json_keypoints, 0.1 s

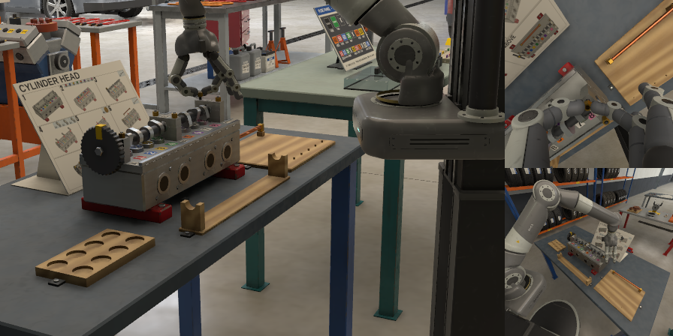R 535 -405 202, -5 -2 -100, -93 -36 5, 8, tips 0 -19 157, 30 95 176, 0 13 159, -30 94 176. Base. Camera 327 1646 614, 3 -96 -29, -100 -3 -1
{"arm": {"points": [540.6, -402.2, 321.9, 547.9, -399.5, 201.3, 521.8, -409.6, 202.8], "thumb": [0.0, -18.7, 157.4], "index": [30.3, 94.7, 176.3], "middle": [0.0, 12.6, 159.3], "ring": [-30.3, 94.4, 176.4]}, "base": [0.0, 0.0, 0.000]}

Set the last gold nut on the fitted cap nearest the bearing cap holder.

{"arm": {"points": [539.8, -402.5, 316.8, 543.3, -401.4, 196.4, 524.5, -408.1, 197.4], "thumb": [0.0, -14.2, 155.2], "index": [30.3, 94.7, 176.2], "middle": [0.0, 5.7, 156.1], "ring": [-30.3, 94.5, 176.3]}, "base": [0.1, 0.0, 0.000]}
